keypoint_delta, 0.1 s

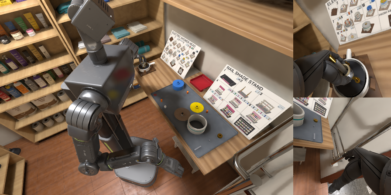R 39 786 205, 0 100 0, 96 0 -27, 81, tips 13 -10 103, 18 89 104, 3 90 105, -11 90 102, -24 88 86. L -126 842 1181, 18 98 -13, -60 0 -80, 34, tips 13 -15 105, 20 -61 105, 5 -62 106, -8 -35 48, -18 -34 44. Base. Camera 925, -8 75 65, 99 11 0

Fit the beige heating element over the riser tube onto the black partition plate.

R500500500t500500500 L500500500497500496503500504t500503500i500497500m500497500r500500500l500500500 B500500500
